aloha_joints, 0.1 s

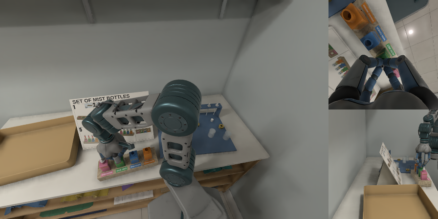R joints -22 -41 -3 127 3 55 -48, 352 312 128, 4 1 -100, -32 95 -1, 8, tips 0 -13 157, 12 0 156, 0 14 157, -17 0 154. Torso joints 544. Base. Camera 20 148 720, 71 -13 -70, -18 -98 0
[-0.387, -0.718, -0.056, 2.217, 0.052, 0.958, -0.835, 0.05, 0.000, -0.013, 0.157, 0.012, 0.000, 0.156, 0.000, 0.014, 0.157, -0.017, 0.000, 0.154, 0.544, 0.000, 0.000, 0.000]

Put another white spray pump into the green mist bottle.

[-0.387, -0.718, -0.055, 2.218, 0.052, 0.956, -0.835, 0.09, 0.000, -0.017, 0.157, 0.016, 0.000, 0.156, 0.000, 0.018, 0.157, -0.021, 0.000, 0.154, 0.544, 0.000, 0.000, 0.000]
